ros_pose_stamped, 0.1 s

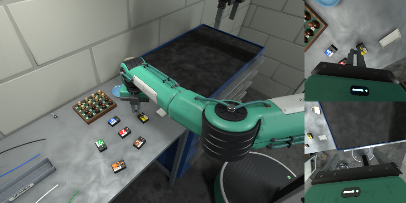R 567 108 1243, 0 0 -100, 0 -100 0, 110. L 657 516 957, 0 0 -100, -77 -64 0, 10. Camera 260 849 1545, 47 -51 -72, -72 -70 3
right_pose: {position: {x: 0.5674, y: 0.1079, z: 1.2430}, orientation: {x: 1.000, y: 0.000, z: 0.000, w: 0.001}}
right_gripper: {position: 0.1100}
left_pose: {position: {x: 0.6574, y: 0.5161, z: 0.9568}, orientation: {x: 0.906, y: -0.424, z: 0.001, w: 0.002}}
left_gripper: {position: 0.0104}

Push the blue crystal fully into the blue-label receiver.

right_pose: {position: {x: 0.5685, y: 0.1082, z: 1.2423}, orientation: {x: 1.000, y: 0.000, z: 0.000, w: 0.000}}
left_pose: {position: {x: 0.6734, y: 0.5415, z: 0.9337}, orientation: {x: 0.867, y: -0.499, z: 0.000, w: -0.004}}
left_gripper: {position: 0.0093}
